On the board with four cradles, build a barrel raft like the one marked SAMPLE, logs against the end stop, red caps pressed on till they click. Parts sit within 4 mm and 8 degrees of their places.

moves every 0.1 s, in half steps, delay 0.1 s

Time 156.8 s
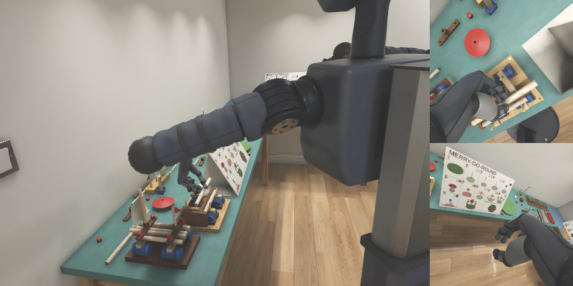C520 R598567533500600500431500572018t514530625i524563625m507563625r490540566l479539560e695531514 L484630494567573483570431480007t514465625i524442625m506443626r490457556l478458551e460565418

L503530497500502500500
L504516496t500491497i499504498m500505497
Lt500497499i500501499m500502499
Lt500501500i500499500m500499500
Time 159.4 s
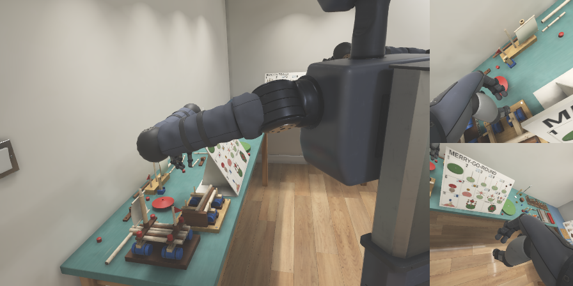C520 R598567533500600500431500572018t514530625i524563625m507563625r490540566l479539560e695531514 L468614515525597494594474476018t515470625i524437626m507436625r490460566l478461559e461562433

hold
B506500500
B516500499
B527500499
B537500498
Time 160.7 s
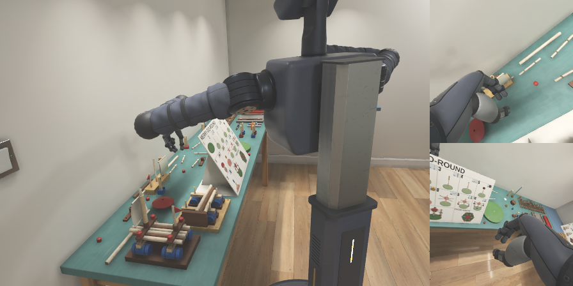C520 R582567589500600500432500573018t514530625i524563625m507563625r490540566l479539560e679531567 L453614573525597493593474474018t515470625i524437626m507436625r490460566l478461559e444562490

B553500497
B545500497
B537500498
B527500499
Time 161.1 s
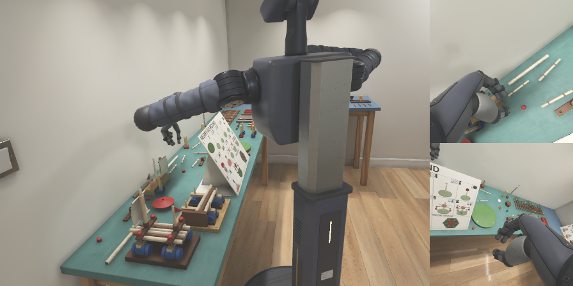C520 R577567609500600499433500574018t514530625i524563625m507563625r490540566l479539560e674531586 L448614594525597493593474473018t515470625i524437626m507436625r490460566l478461559e438562511

B516500499
hold
hold
hold
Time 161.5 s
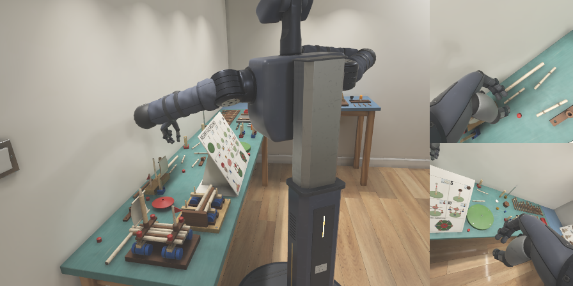C520 R577567612500600500433500574018t514530625i524563625m507563625r490540566l479539560e673531590 L447614598525597493593474473018t515470625i524437626m507436625r490460566l478461559e437562515

hold
hold
hold
hold
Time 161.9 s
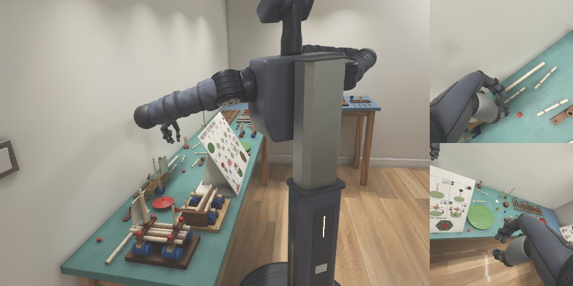C520 R576567612500600500433500574018t514530625i524563625m507563625r490540566l479539560e673531590 L447614597525597493593474473018t515470625i524437626m507436625r490460566l478461559e437562515

hold
L497512508501500504500t500505500i500495500m500495500
L492528518502498509500t500513500i500487500m500487500
L492534521502498509500t500521500i500481500m500479500
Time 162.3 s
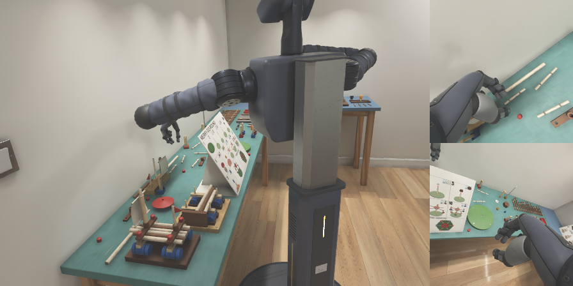C520 R577567612500600500433500574018t514530625i524563625m507563625r490540566l479539560e673531590 L446617599522597494594477473027t515474625i524432626m507432625r490460566l478461559e438564517

L492532521502498509500t500520500i500480500m500480500
L493532519504498510500
L495532518504500510500
L493532519504500510500
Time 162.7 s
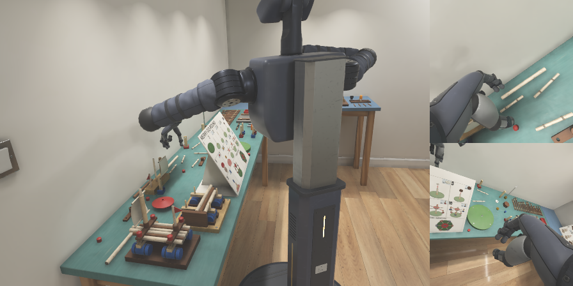C520 R577567612500600500433500574018t514530625i524563625m507563625r490540566l479539560e673531590 L444624603516599496595483474065t515493625i524413626m507413625r490460566l478461559e440566519

L492532521504498510500
L492532521504498510500
L492530518501498510500
L492530518501498510500
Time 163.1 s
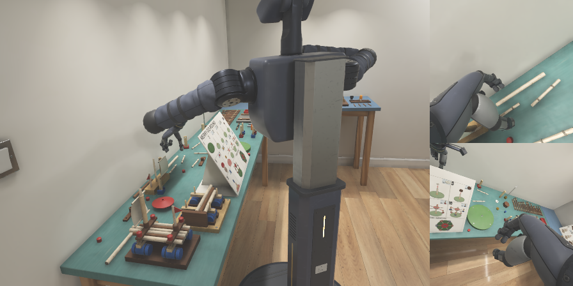C520 R577567612500600500433500574018t514530625i524563625m507563625r490540566l479539560e673531590 L442631608508600498596492475067t515494625i524412626m507412625r490460566l478461559e444571524

L493532519504500510500
L493532519504500510500
L493526517502498509500
L495514510
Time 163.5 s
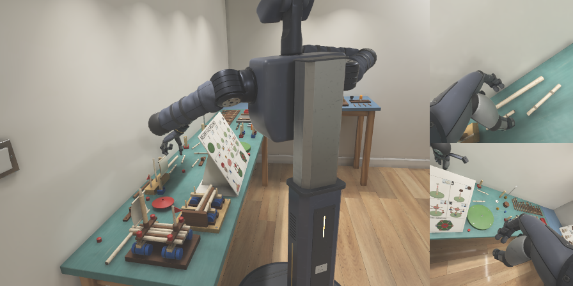C520 R577567612500600500433500574018t514530625i524563625m507563625r490540566l479539560e673531590 L440638612501600500597499475067t515494625i524412626m507412625r490460566l478461559e447574528

L498504504501500501500
L500500500
hold
Lt500497500i500503500m500504500
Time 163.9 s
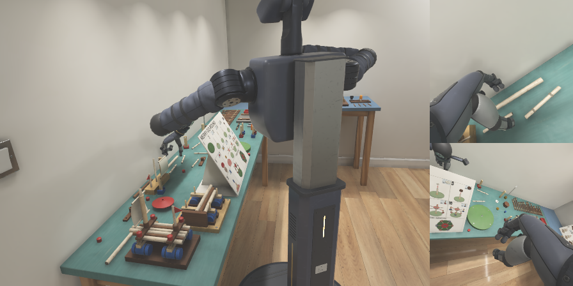C520 R577567612500600500433500574018t514530625i524563625m507563625r490540566l479539560e673531590 L440639613500600500597500475067t515494625i524412626m507412625r490460566l478461559e448574529

Lt500490500i500510500m500505500
Lm500505500
Lt500497500i500504500m500505500
Lt500498500i500502500m500505500
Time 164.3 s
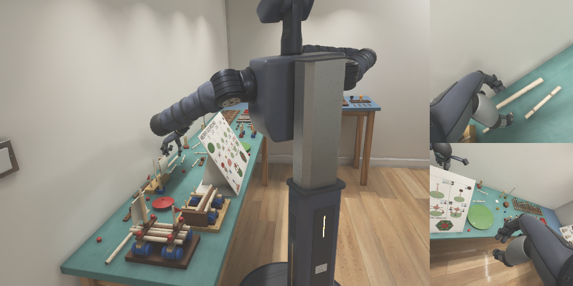C520 R577567612500600500433500574018t514530625i524563625m507563625r490540566l479539560e673531590 L440639613500600500597500475052t515486625i524421626m507417625r490460566l478461559e448574528

Li500502500m500502500r500500499
Lt501493499i500505499m500503499r500500498l501500498
Lt500499500i500501500m500501500r499500500l501500500
Li500499500r500500501
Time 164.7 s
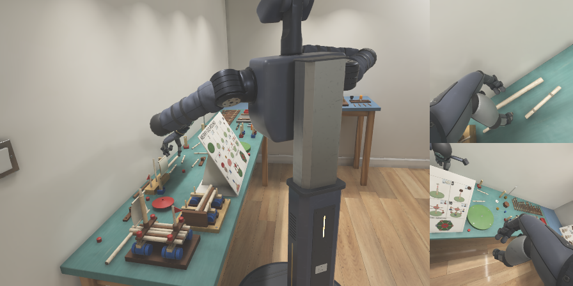C520 R577567612500600500433500574018t514530625i524563625m507563625r490540566l479539560e673531590 L440639613500600500597500475046t515484625i524423626m507421625r490460566l479461559e448574528

Lt500502500
Ll500500501
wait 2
L494508503
L487518504
L491528502e505504506
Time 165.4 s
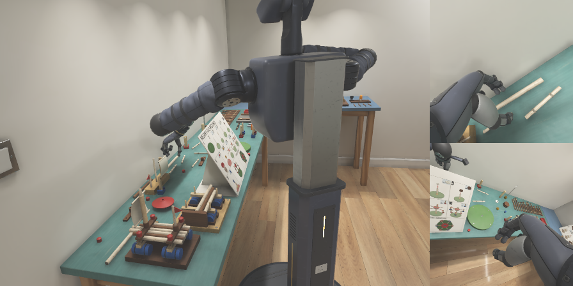C520 R577567612500600500433500574018t514530625i524563625m507563625r490540566l479539560e673531590 L439640613500600500597500475048t515484624i524422626m507421625r490460566l479461560e448575529

L499536501e508508506
L500538500e510512505
L500536497
L500528500
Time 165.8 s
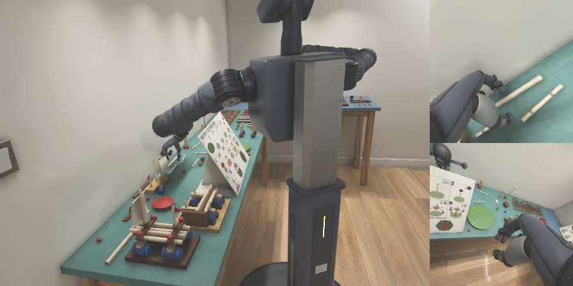C520 R577567612500600500433500574018t514530625i524563625m507563625r490540566l479539560e673531590 L438648613500600500597500475048t515484624i524422626m507421625r490460566l479461560e450577530

L501518501
L500508500
hold
Lt500496500i500505500m500504500
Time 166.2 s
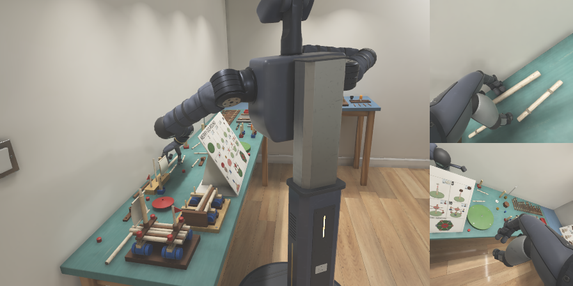C520 R577567612500600500433500574018t514530625i524563625m507563625r490540566l479539560e673531590 L438651614500600500597500475048t515484624i524422626m507421625r490460566l479461560e451578531

Lt500495500m500505500
L500502500t500495500i500506500m500505500
Lt500496500i500506500m500505500
Lt500496500i500506500m500505500
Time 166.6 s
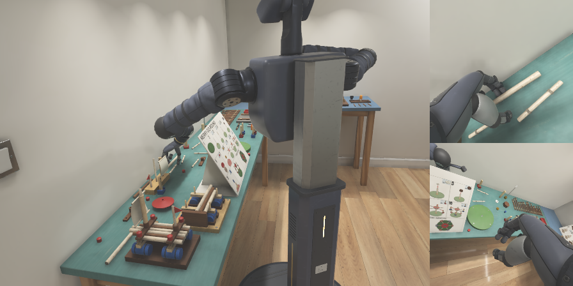C520 R577567612500600500433500574018t514530625i524563625m507563625r490540566l479539560e673531590 L438651614500600500597500476037t515480624i524427626m507427625r490460566l479461560e451578531

Lt500496500i500506500m500505500
Lt500496500i500506500m500505500
Lt500495500i500507500m500505500
Lt500495500i500507500m500505500
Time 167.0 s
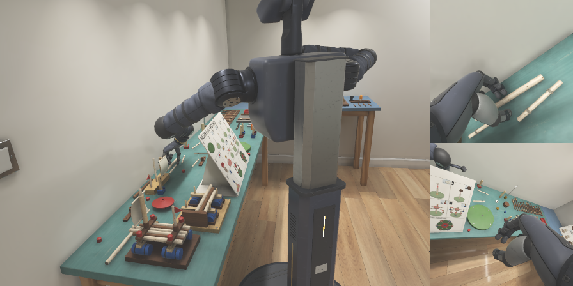C520 R577567612500600500433500574018t514530625i524563625m507563625r490540566l479539560e673531590 L438651614500600500597500475027t515476625i524434626m507433625r490460566l479461560e451578531

Lt500495500i500508499m500505500
Lt500495500i500508499m500505500
Lt500495500i500507499m500505500
Lt500495500i500505500m500505500
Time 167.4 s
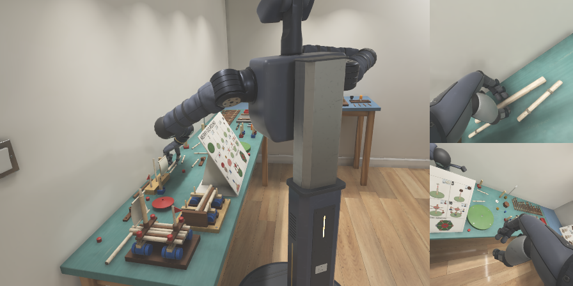C520 R577567612500600500433500574018t514530625i524563625m507563625r490540566l479539560e673531590 L438651614500600500597500475015t515471625i524443625m507439625r490460566l479461560e451578531

Lt500494500i500505500m500505500
Lt500495500i499500500m500505500
Lt500498499m500505500
Lm500506500
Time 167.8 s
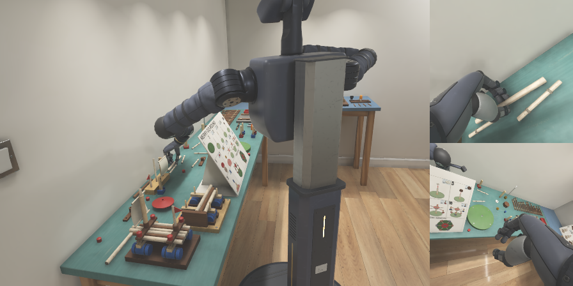C520 R577567612500600500433500574018t514530625i524563625m507563625r490540566l479539560e673531590 L439651614500600500597500475010t515470626i524444626m507444626r490460566l479461560e451578531

Lt500492498i500504499m500502499r500500499
Lt501486497i500506499m499503498r500500498l500500498
Lt501482495i499507498m499504497r500500497l501500497
Lm499505497r500500497
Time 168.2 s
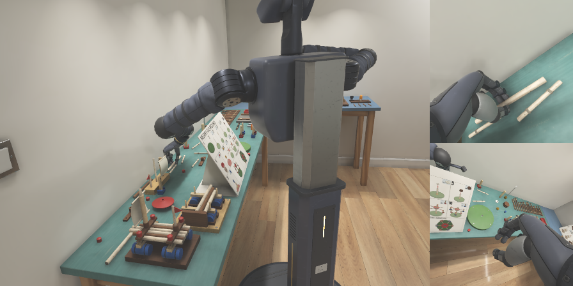C520 R577567612500600500433500574018t514530625i524563625m507563625r490540566l479539560e673531590 L438651614500600500597500475008t515468625i524445626m506444626r490460565l479461558e451578531

L499504499t501485496r500500497l501499497
Li498508497m500506497r500500497
hold
Lr500500497l500500498
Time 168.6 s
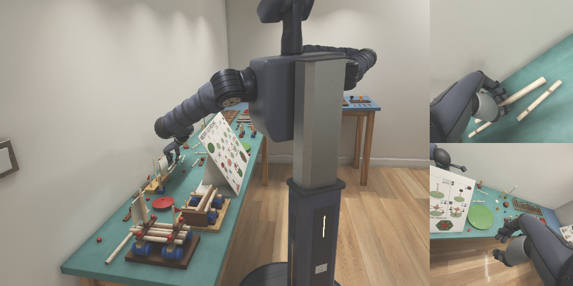C520 R577567612500600500433500574018t514530625i524563625m507563625r490540566l479539560e673531590 L439651614500600500597500475008t515468625i524445626m506444626r490460561l479460555e451578530

hold
hold
Lr500499497l500499498e498494504
Le494482511
Le491472514
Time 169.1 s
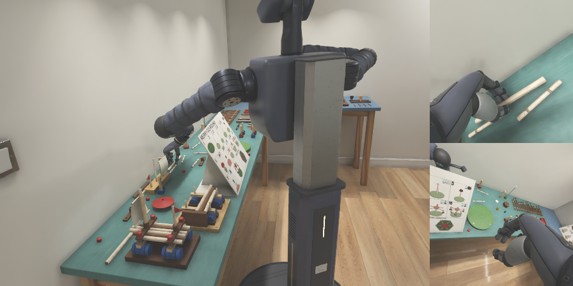C520 R577567612500600500433500574018t514530625i524563625m507563625r490540566l479539560e673531590 L439651614500600500597500475008t515468625i524445626m507444626r491459558l479459552e450576531

Le491470514
Lr499499499l500499499e493472517
Le495472515
hold
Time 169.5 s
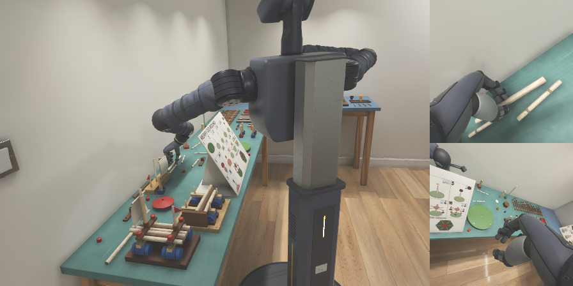C520 R577567612500600500433500574018t514530625i524563625m507563625r490540566l479539560e673531590 L439651614500600500597500475008t515468625i524445626m507444626r490458556l478458551e448570534

hold
L499480499t502485496r500499499
L500452497
L510422491499506496500e470458479
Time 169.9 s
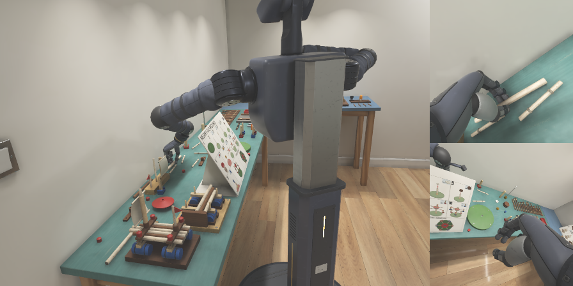C520 R576567612500600500433500574018t514530625i524563625m507563625r490540566l479539560e673531590 L438646613500600500597500475008t515468625i523445626m507444626r490458556l478458551e447567533

L524404481498512491500e463448468
L534392472495516488500e462446458
L543388467495520486500e465446456
L546386464494522484500
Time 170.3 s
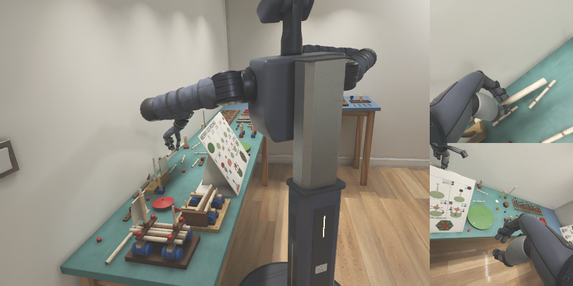C520 R577567612500600500433500574018t514530625i524563625m507563625r490540566l479539560e673531590 L446624608508600498593492464008t515467625i523445626m507444626r490457556l478458551e439556525

L547384463491524484500
L549386464491524484500
L547386466491524484500
L547384466489524485500e491456484
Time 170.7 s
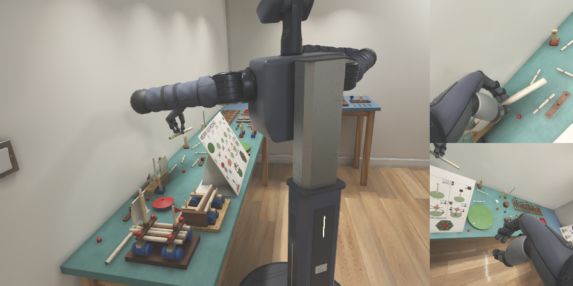C520 R577567612500600500433500574018t514530625i524563625m507563625r490540566l479539560e673531590 L457598599518598490584479449008t515467625i523445626m507444626r490457556l478458551e435547518

L547386466489524485500e493454490
L546390467489522485500
L544396468488520487500
L535418476491518490500
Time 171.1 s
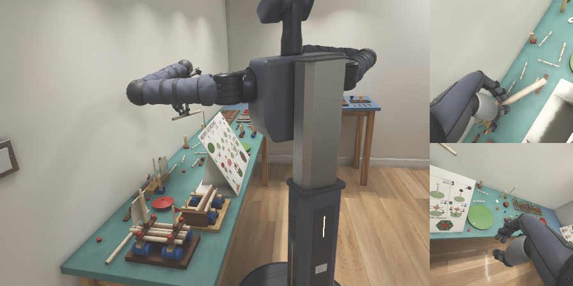C520 R577567612500600500433500574018t514530625i524563625m507563625r490540566l479539560e673531590 L467574591525595479572468439008t515467625i523445626m507444626r490457556l478458551e434538517

L525444483493512493500
L512470492496506496500
hold
L500500500
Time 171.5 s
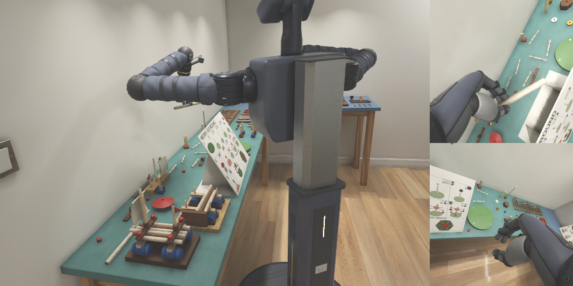C520 R577567612500600500433500574018t514530625i524563625m507563625r490540566l479539560e673531590 L470567589527593475567463435008t515467625i523445626m507444626r490457556l478458551e434536518

hold
B500500499
B499500492
B498500478
L503498500 B497500463
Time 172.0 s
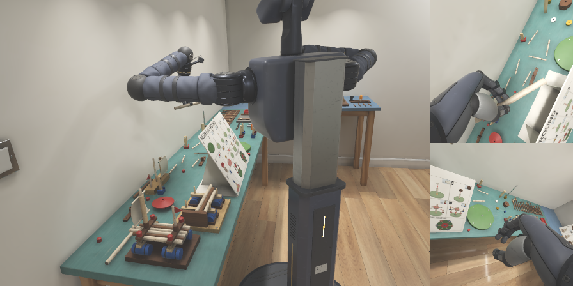C520 R578567612500600500434500575018t514530625i524563625m507563625r490540566l479539560e676531587 L472567590527593474566463434008t515467625i523445626m507444626r490457556l478458551e435536521

R506500500 B496500450
B495500440
R504500499 L504498502 B494500433
B493500430
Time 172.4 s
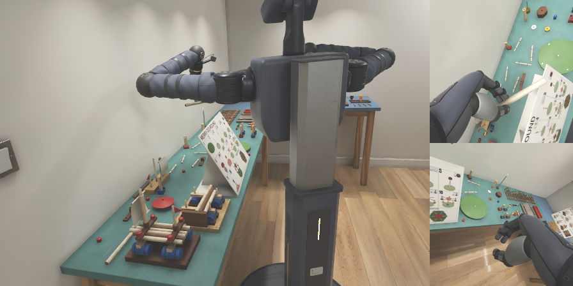C520 R598567607500600500447500585018t514530625i524563625m507563625r490540566l479539560e691531565 L489567604522593470554463425008t515467625i523445626m507444626r490457556l478458551e443536543

Lt503486496i498509497m499506497r500499500 B494500431
B494500435
B495500443
B496500454
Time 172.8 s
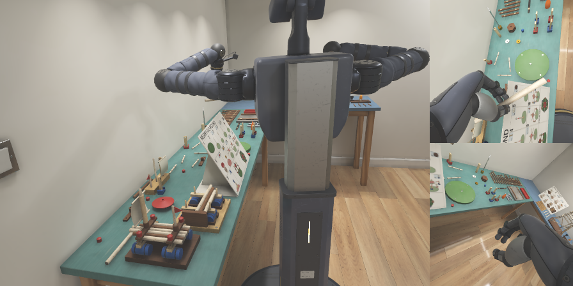C520 R622567597500600500466500594018t514530625i524563625m507563625r490540566l479539560e704532537 L515567616515593467538463415007t515468625i523445626m506445625r490457556l478458551e456536566

B497500467
R496500501 L496502498 B498500481
B503500494
R496500501 L494500500 B515500501
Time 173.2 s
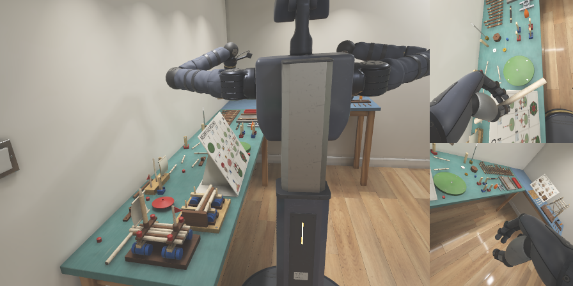C520 R631567591500600500474500597018t514530625i524563625m507563625r490540566l479539560e707532527 L526567619512593465530463412007t515468625i523445626m506445625r490457556l478458551e461536572

B530500502
B541500502
B542500502
B535500501
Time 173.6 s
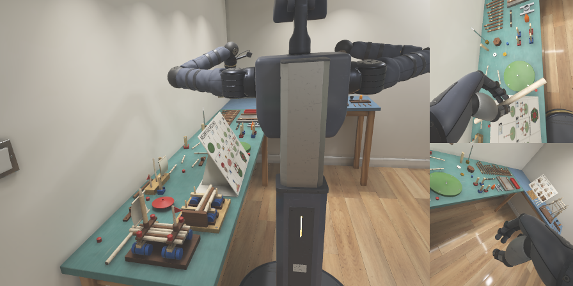C520 R633567605500600500474500597018t514530625i524563625m507563625r490540566l479539560e709531544 L528567633513593466530463412007t515468625i523445626m506445625r490457556l478458551e464536588

B520500501
B505500502
B499500507
B499500513
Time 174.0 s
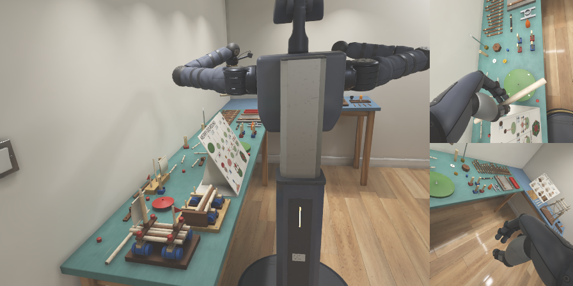C520 R634568614500600499473501596018t514530625i524563625m507563625r490540566l479539560e710531549 L529568642512593465531462413007t515468625i523445626m506445625r490457556l478458551e464536592

B500500521
B500500527
R498504510 L500506508 B500500534
Lt501486496 B500500541
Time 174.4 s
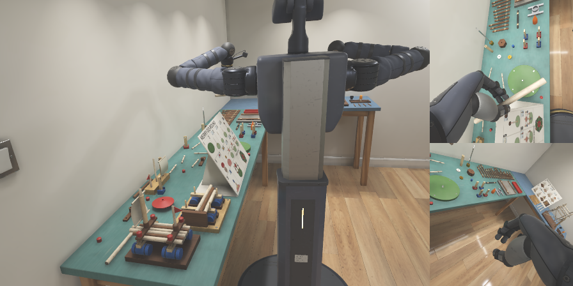C520 R628567615500600500468500595018t514530625i524563625m507563625r490540566l479539560e707532557 L521567637515593466536463414007t515468625i523445626m506445625r490457556l478458551e460536585

L495496491500500500500 B500500547
B500500552
B500500558
B500500563
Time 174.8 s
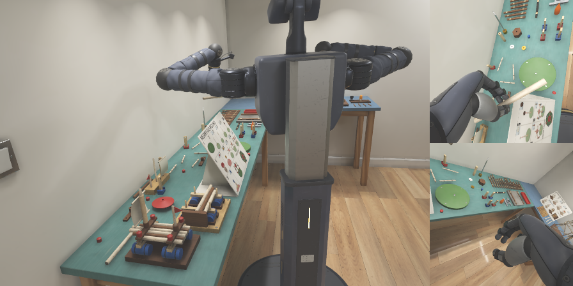C520 R609567622500600500453500588018t514530625i524563625m507563625r490540566l479539560e696531581 L500567625520593469549463421007t515468625i523445626m506445625r490457556l478458551e447536562

R499500501 B500500567
B500500570
L499498496 B500500574
B500500577
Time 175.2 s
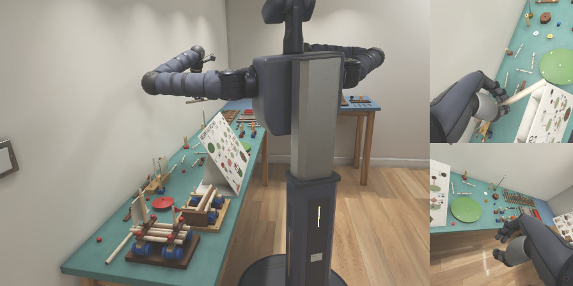C520 R584567626500600500435500576018t514530625i524563625m507563625r490540566l479539560e677531605 L477567607526593474565463434007t515468625i523445626m506445625r490457556l478458551e439536533

R500500500 B500500579
B500500581
B500500582
B500500583
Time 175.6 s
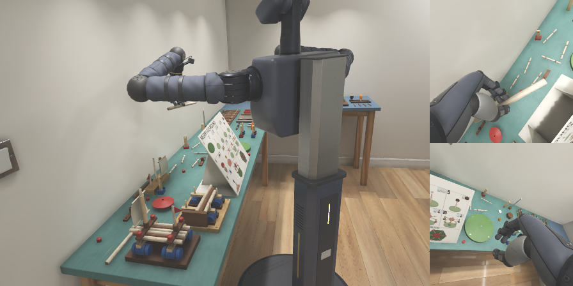C520 R555567625500600500419500558018t514530625i524563625m507563625r490540566l479539560e650531627 L456567579532593481579463451007t515468625i523445626m506445625r490457556l478458551e437536498

B500500583
B500500583
B500500581
B500500579
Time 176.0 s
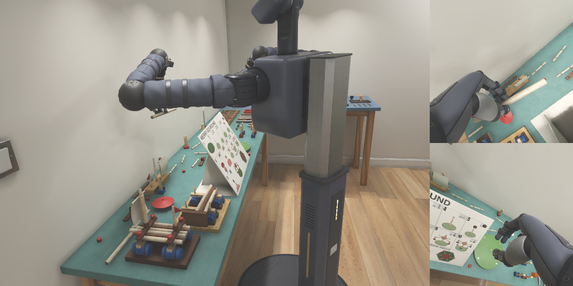C520 R526567615500600500407500536018t514530625i524563625m507563625r490540566l479539560e618531641 L442567546536593489589463473007t515468625i523445626m506445625r490457556l478458551e444536463

B500500577
B500500574
B500500570
B501500566
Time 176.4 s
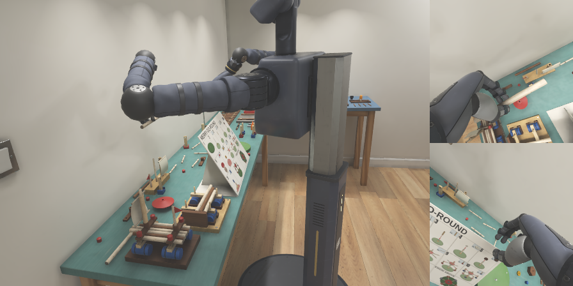C520 R505567603500600500401500516018t514530625i524563625m507563625r490540566l479539560e594531647 L437567518537593497593463492007t515468625i523445626m506445625r490457556l478458551e454536440

B501500562
B500500557
B500500551
Lt502487496i499509496m500505498 B500500545
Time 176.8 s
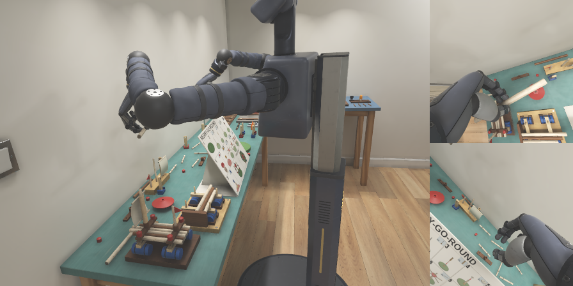C520 R486567585500600500400500494018t514530625i524563625m507563625r490540566l479539560e561531647 L438567488537593505592463512007t515468625i523445626m506445625r490457556l478458551e473536414

B500500540
R501500501 L500500503 B500500533
B500500527
L500500503 B500500520
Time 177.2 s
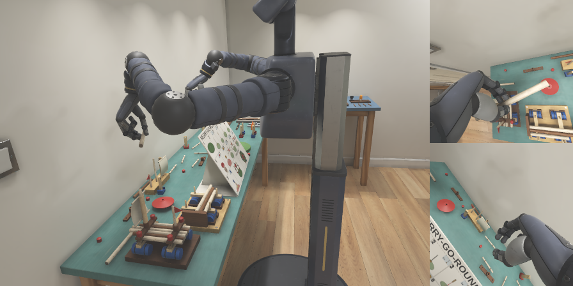C520 R478567574500600500402500483018t514530625i524563625m507563625r490540566l479539560e547531645 L441567472536593509590463522007t515468625i524447625m507445625r490457556l478458551e483536403

R501500501 B500500513
R503500503 L500498503 B500500506
hold
hold
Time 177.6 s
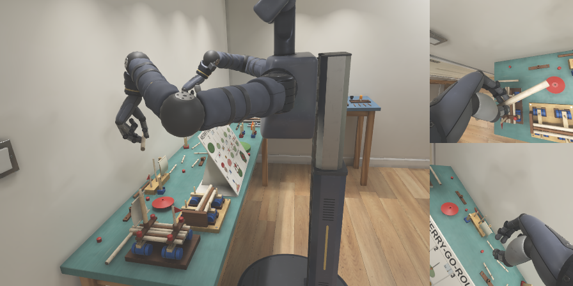C520 R476567571500600500402500479018t514530625i524563625m507563625r490540566l479539560e544531644 L442567468536593510589463525007t515468625i524447625m507445625r490457556l478458551e486536401

hold
hold
L515522508502506496500t503485496
L532548520502514490500
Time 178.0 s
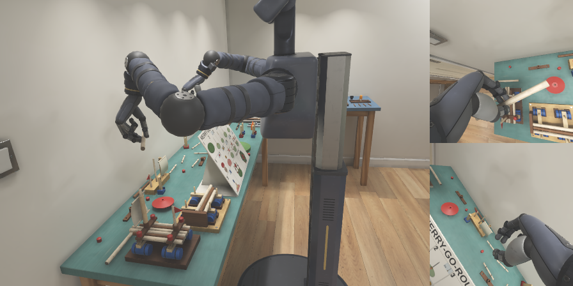C520 R476567571500600500402500479018t514530625i524563625m507563625r490540566l479539560e544531644 L443567468536593510589463525007t515468625i524447625m507445625r490457556l478458551e486536401

L547572528502520487500
L555586534505522485500
L560594537504524483500
L562596539502526482500
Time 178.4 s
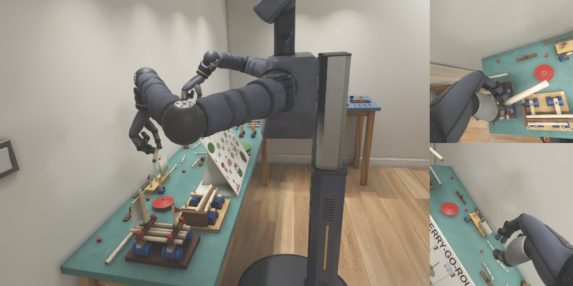C520 R476567571500600500402500479018t514530625i524563625m507563625r490540566l479539560e544531644 L454584475547588506588453510007t515468625i524447625m507445625r490457556l478458551e486543401

L563596540501526480500e489536515
L563598540501526480500e485534525
L563598540500526482500
L562594539498526483500
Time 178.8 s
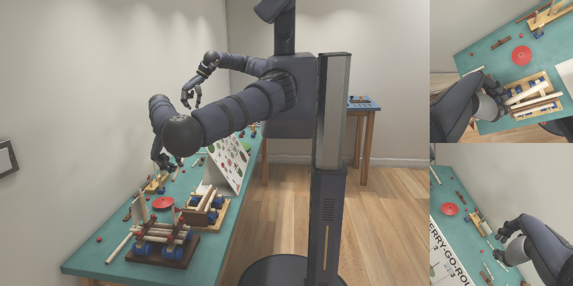C520 R476567571500600500402500479018t514530625i524563625m507563625r490540566l479539560e544531644 L468605483560580495580440493007t515468625i524447625m507445625r490457556l478458551e482552407

L552586534498522486500
L543576526499516487500
L529562517499510493500t504485496
L517546509500506497500
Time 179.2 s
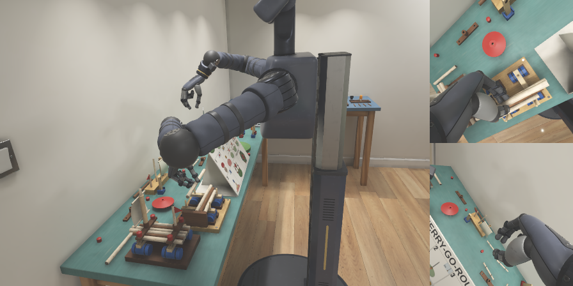C520 R476567572500600500402500479018t514530625i524563625m507563625r490540566l479539560e544531644 L479622489566573485571432483007t515468625i524447625m507445625r490457556l478458551e480560413

L507524505
L501508501
hold
hold
